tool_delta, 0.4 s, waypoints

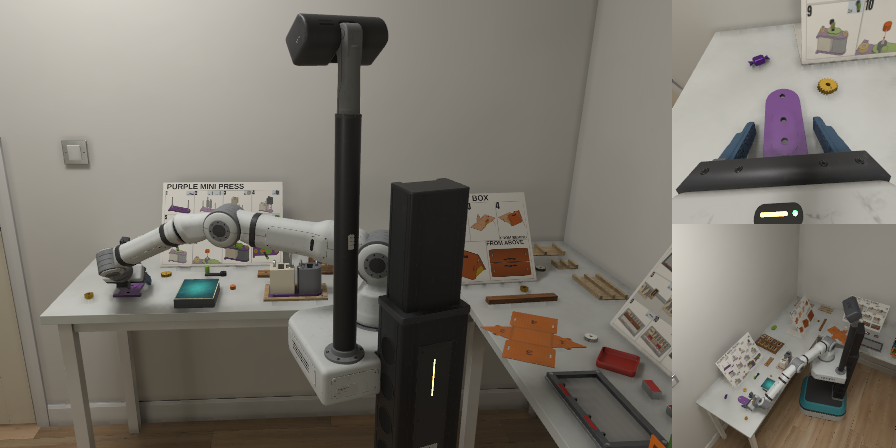R -630 694 1573, -6 60 80, 100 0 8, 82. Base. Camera 711, 0 30 95, 100 -1 0

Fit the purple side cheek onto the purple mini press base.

R499500501501500500444 B499500500
